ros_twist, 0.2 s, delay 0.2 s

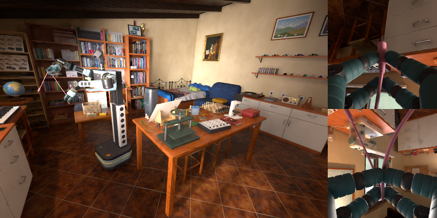R 543 9 1308, 61 62 -49, -71 70 0, 0, tips 19 -4 110, 19 6 109, -19 7 129, -19 -7 129. L 469 94 1060, 40 -51 -76, 70 71 -10, 5, tips 19 10 131, 19 -11 131, -19 -5 130, -19 5 130. Base. Camera 786 1675 1457, -70 -63 -33, -68 73 4

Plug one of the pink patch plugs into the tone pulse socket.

right_twist: {linear: {x: 0.038, y: 0.011, z: -0.016}, angular: {x: -0.01, y: 0.02, z: 0.00}}
right_gripper: {position: 0.000}
right_thumb: {thumb_x: 0.000, thumb_y: 0.000, thumb_z: 0.000}
right_index: {index_x: 0.000, index_y: 0.000, index_z: 0.000}
right_middle: {middle_x: 0.000, middle_y: 0.000, middle_z: 0.000}
right_ring: {ring_x: 0.000, ring_y: 0.000, ring_z: 0.000}
left_twist: {linear: {x: 0.031, y: 0.009, z: -0.015}, angular: {x: -0.01, y: 0.02, z: 0.00}}
left_gripper: {position: 0.000}
left_thumb: {thumb_x: 0.000, thumb_y: 0.000, thumb_z: 0.000}
left_index: {index_x: 0.000, index_y: 0.000, index_z: 0.000}
left_middle: {middle_x: 0.000, middle_y: 0.000, middle_z: 0.000}
left_ring: {ring_x: 0.000, ring_y: 0.000, ring_z: 0.000}
cmd_vel: {linear: {x: 0.199, y: 0.140}, angular: {z: -0.28}}
